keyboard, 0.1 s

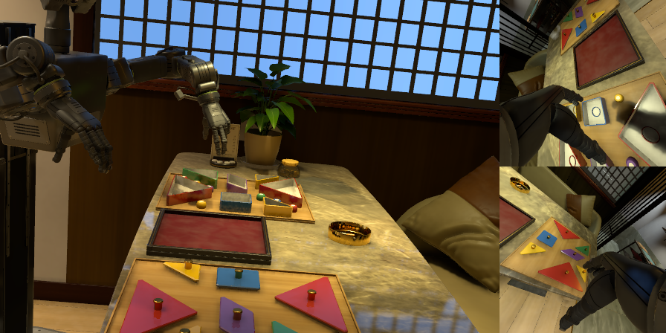R -277 275 1069, 0 100 0, 97 0 -23, 81, tips 13 -10 103, 18 89 104, 3 90 105, -11 90 102, -24 88 86. L -72 355 1724, 5 95 31, -53 -24 82, 81, tips 13 11 103, 20 -89 104, 5 -90 105, -8 -33 56, -18 -33 50. Base. Camera 539, 2 23 97, 100 -10 0

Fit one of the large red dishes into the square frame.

L> a6 w1 k2 q3 j2
